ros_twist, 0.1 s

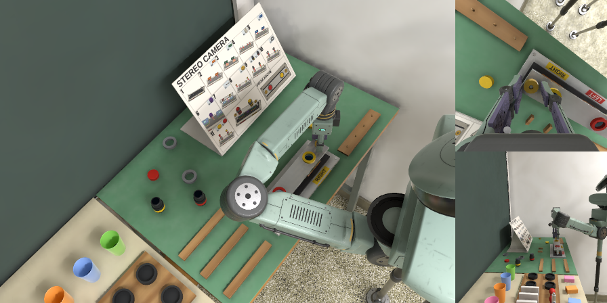R 471 -270 913, 0 0 -100, -28 96 0, 35. Base. Camera 323 447 2007, 30 -45 -84, -91 -40 -11

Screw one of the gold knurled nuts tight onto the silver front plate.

twist: {linear: {x: 0.000, y: -0.002, z: 0.003}, angular: {x: -0.03, y: 0.01, z: 1.16}}
gripper: {position: 0.035}
cmd_vel: {linear: {x: 0.000, y: 0.000}, angular: {z: 0.00}}
